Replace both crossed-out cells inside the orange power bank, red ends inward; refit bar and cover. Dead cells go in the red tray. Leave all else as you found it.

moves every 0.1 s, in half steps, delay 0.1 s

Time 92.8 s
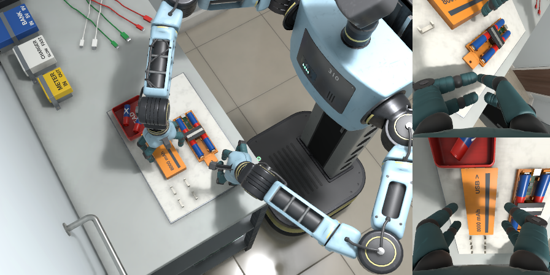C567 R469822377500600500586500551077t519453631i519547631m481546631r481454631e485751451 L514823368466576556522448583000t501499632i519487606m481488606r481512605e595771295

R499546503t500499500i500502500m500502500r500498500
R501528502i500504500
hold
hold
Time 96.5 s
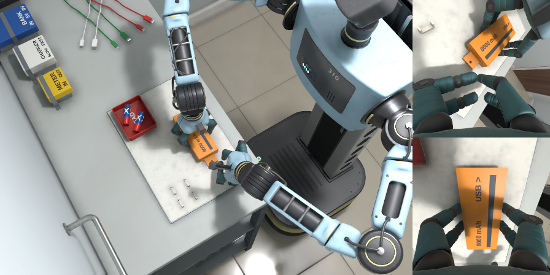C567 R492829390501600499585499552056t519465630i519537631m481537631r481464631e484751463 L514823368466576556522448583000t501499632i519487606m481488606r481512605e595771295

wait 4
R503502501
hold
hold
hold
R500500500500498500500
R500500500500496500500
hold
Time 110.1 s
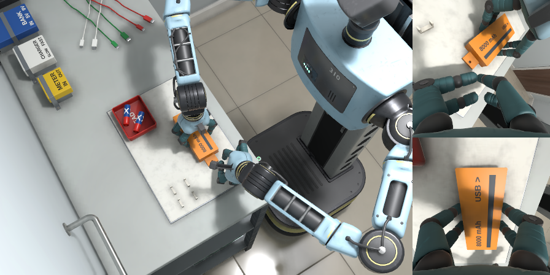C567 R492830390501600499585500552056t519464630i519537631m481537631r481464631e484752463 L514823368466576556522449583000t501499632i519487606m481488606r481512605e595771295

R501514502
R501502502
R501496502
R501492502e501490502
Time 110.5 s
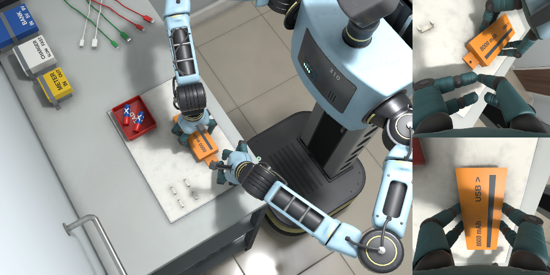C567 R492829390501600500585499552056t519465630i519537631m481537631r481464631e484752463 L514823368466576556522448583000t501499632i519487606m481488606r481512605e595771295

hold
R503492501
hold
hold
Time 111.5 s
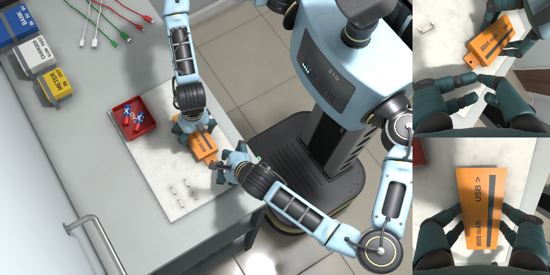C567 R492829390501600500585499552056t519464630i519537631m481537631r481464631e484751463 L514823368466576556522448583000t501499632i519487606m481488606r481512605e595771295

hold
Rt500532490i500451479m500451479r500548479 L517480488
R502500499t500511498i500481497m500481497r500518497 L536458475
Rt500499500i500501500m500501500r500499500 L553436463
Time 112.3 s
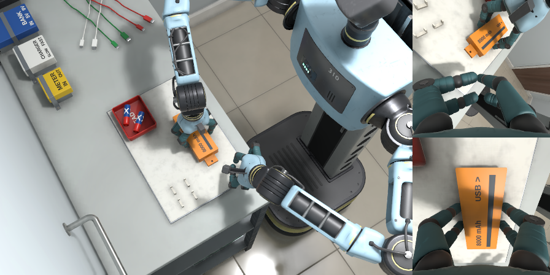C567 R492828390501600500585499552066t519459630i519541631m481541631r481459631e484750464 L524810360466576556522449583000t501499632i519487606m481488606r481512605e611765291

R515400524t500491500i500509499m500510499r500490499 L540456475
R526390544501502502500i500503500r500497500e514454548 L523474488
R535392558m500501500e518454559 L511488494
R535412558
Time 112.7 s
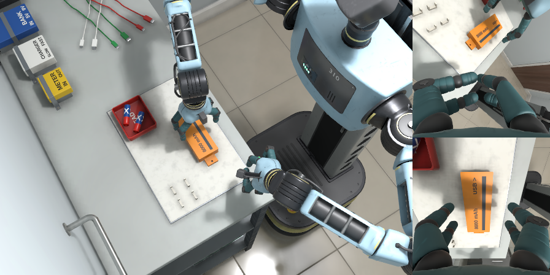C567 R494812394500600499586500552090t519447631i519553631m481554631r481447631e486743471 L530804356466576556522448583000t501499632i519487606m481488606r481512605e617763291

R528438545503500501500
R517466526m500499500
R508484512
hold
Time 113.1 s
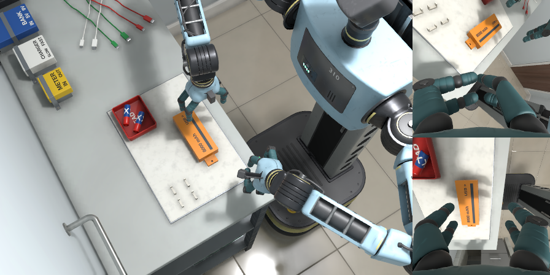C567 R498802401499600500586501552091t519447631i519554631m481553631r481447631e488740476 L530803356466576556522448583000t501499632i519487606m481488606r481512605e617762291

hold
hold
hold
hold
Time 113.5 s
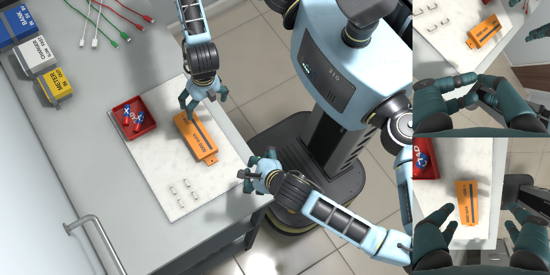C567 R498801401499600500586500552091t519447631i519553631m481553631r481447631e488740476 L530803356466576556522448583000t501499632i519487606m481488606r481512605e617762291

hold
hold
hold
hold
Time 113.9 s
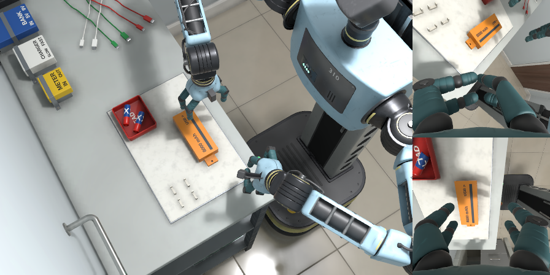C567 R498802401500600500586500552091t519447631i519553631m481553631r481447631e488740476 L530803356466576556522448583000t501499632i519487606m481488606r481512605e617762291

hold
hold
hold
hold
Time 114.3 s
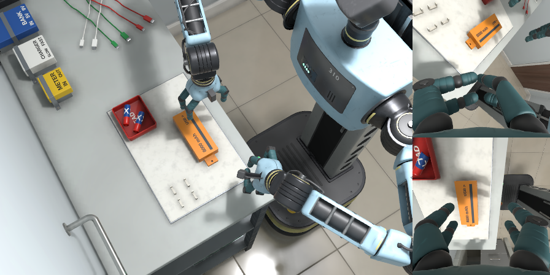C567 R498802401500600500586500552091t519447631i519553631m481553631r481447631e488740476 L530803356466576556522448583000t501499632i519487606m481488606r481512605e617762291

done
